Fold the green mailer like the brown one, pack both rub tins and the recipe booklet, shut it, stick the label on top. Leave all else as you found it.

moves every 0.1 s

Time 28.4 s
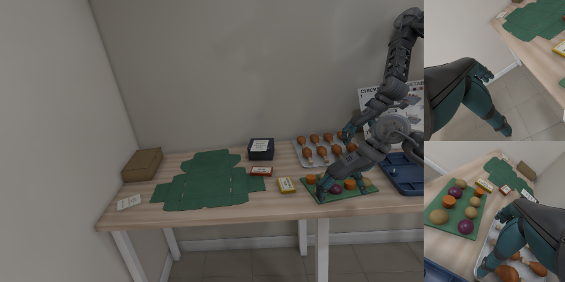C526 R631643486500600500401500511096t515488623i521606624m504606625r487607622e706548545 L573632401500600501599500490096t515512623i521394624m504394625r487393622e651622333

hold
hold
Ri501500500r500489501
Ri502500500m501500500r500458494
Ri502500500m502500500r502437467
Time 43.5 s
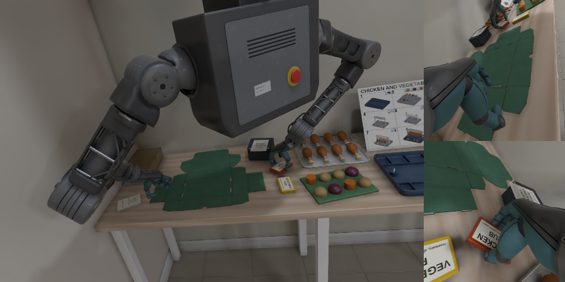C526 R552668502500600500436500577053t515513624i524581625m506581625r490543556e634559501 L420658470510599507416513447027t516482606i516424608m506456574r490460566e408585373

R500500501
hold
Rt502530494i498485498m499486497
R500504500
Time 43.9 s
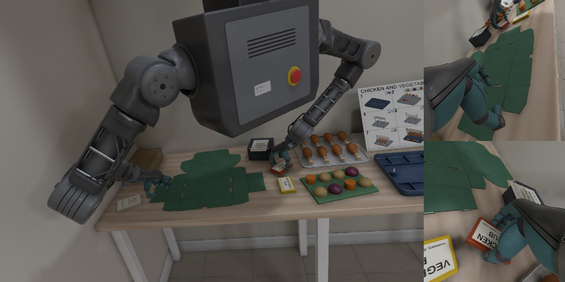C526 R552668502500600499436500577053t515512624i524580625m507581625r490543556e634559501 L420658470510599507416513447027t516482606i516424608m506456574r490460566e408585373

R500508500
R500507500t503531493i499484498
Rt503532493i499483498m500485497
hold
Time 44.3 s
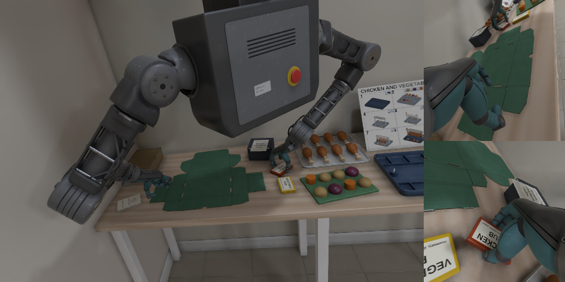C526 R552671502500600499436500577053t516513624i523581625m506581625r490543556e633561500 L420658470510599507416513447027t516482606i516424608m506456574r490460566e408585373

Rt502533492m500485496
Rt501525495i499487498m500488497
Rt500509499i500496499m500496499
Rt500499500i500501500m500501500
Rt500497500i500503500m500503500
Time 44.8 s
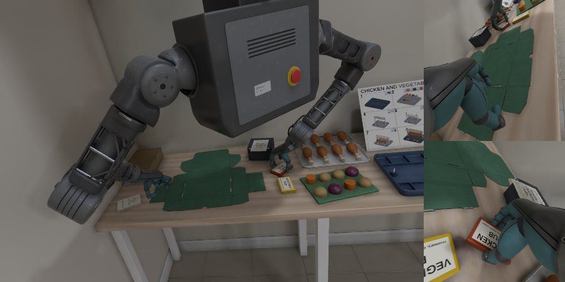C526 R552671502500600499436500577055t515511624i524582625m506582625r490543556e633561500 L420658470510599507416513447027t516482606i516424608m506456574r490460566e408585373

Rt500496500i500505500m500505500
Rt500490500i500511500m500511500r500498504
Rt500492500i500507500m500507500r500497506
Rt500496500i500503500m500503500r500498508
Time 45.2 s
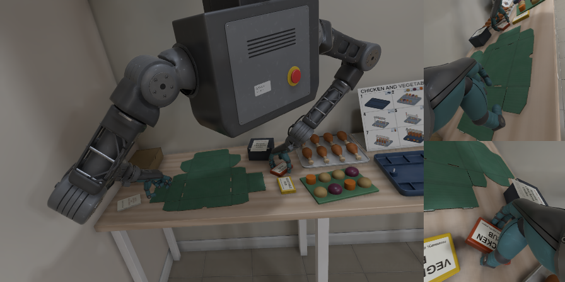C526 R552671502500600499436500577074t515502624i524591625m506591625r490541559e633561500 L420658470510599507416513447027t516482606i516424608m506456574r490460566e408585373

Rt500501500i500499500
Rr500500504
R500498500
R499484500
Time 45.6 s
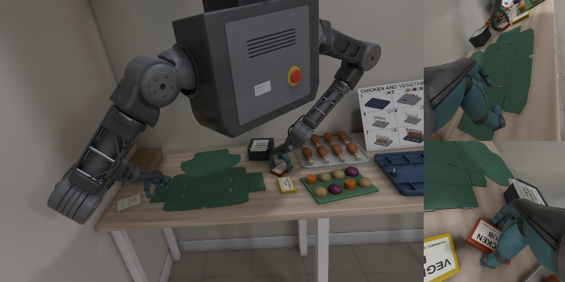C526 R552670502500600499436500577073t515503624i524591625m506591625r490540566e633561501 L420658470510599507416513447027t516482606i516424608m506456574r490460566e408585373

R498470499
R493463494501499501500
R486467487501498501500
R474479478502496501500
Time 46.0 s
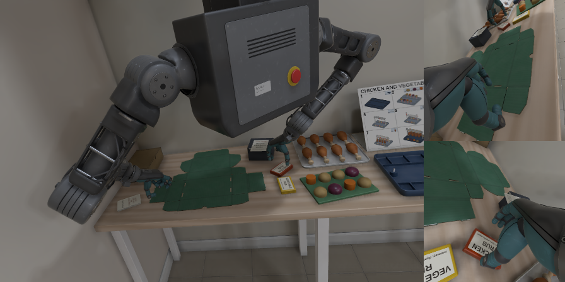C526 R549657500499600500435499576072t515503624i524591625m506591625r490540566e634554504 L420658470510599507416513447027t516482606i516424608m506456574r490460566e408585373

R466490471502495502500e494531488
R461497467502495503500
R461498467502495503500
R462499467502495502500
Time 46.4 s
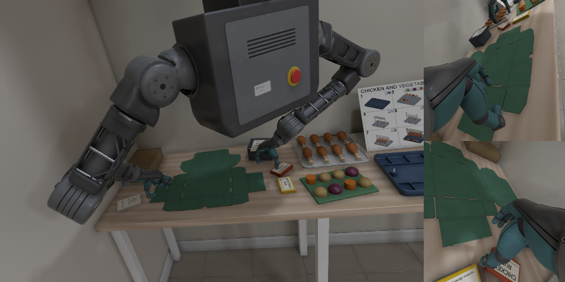C526 R534655488496600503430495571072t515503624i524590625m506591625r490540566e631568497 L420658470510599507416513447027t516482606i516424608m506456574r490460566e408585373

R462498467502494502500
R462498468502494503500
R462498468502495503500
R462499467502495502500e475535476
